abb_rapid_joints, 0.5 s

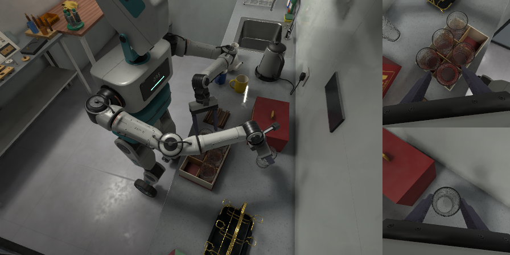R joints 79 0 -71 45 -113 65 3, 691 51 143, 39 33 -86, 64 -77 0, 76. L joints 75 33 -79 130 -117 85 52, 384 27 148, 30 -27 -91, -67 -74 0, 86. Torso joints 378. Base. Camera 611 -519 1000, -29 50 -81, 87 48 -1
T_ROB_R: MoveAbsJ [78.5,-0.4,-70.5,44.8,-113.3,64.5,2.8], vmax, fine, tool0;
T_ROB_R: g_MoveTo 76.5;
T_ROB_L: MoveAbsJ [74.6,33.2,-78.8,129.9,-117.1,85.3,51.7], vmax, fine, tool0;
T_ROB_L: g_MoveTo 86.4;
Set_torso [377.7];
Set_base [0.0,0.0,0.0];

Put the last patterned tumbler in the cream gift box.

T_ROB_R: MoveAbsJ [79.9,18.0,-68.5,79.1,-111.4,76.1,15.9], vmax, fine, tool0;
T_ROB_R: g_MoveTo 67.1;
T_ROB_L: MoveAbsJ [80.0,39.5,-71.5,124.2,-108.4,89.8,50.9], vmax, fine, tool0;
T_ROB_L: g_MoveTo 65.4;
